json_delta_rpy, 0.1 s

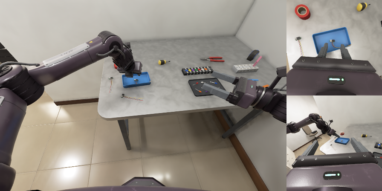R 452 -230 1053, 60 80 -7, 77 -60 -21, 110. L 667 60 896, 53 -14 -83, -14 -99 7, 42. Camera 132 0 1352, 64 1 -77, 2 -100 0

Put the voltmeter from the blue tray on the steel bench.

{"left": {"position": {"x": 3.2, "y": -0.7, "z": -7.5}, "rotation": {"roll": 0.9, "pitch": 1.2, "yaw": 1.5}}}
